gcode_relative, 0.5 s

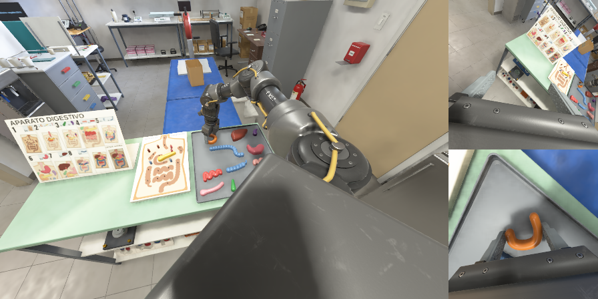R 579 -504 860, 10 2 -99, 17 -98 0, 73. L 375 432 1214, 72 -30 -63, -13 -95 29, 110. Base. Head -50 49. Camera 100 -60 1489, 42 -51 -75, -77 -64 0

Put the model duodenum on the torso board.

T1 G91 G1 X0.5 Y1.6 Z22.9 A-0.1 B0.1 C-0.5 S62.8
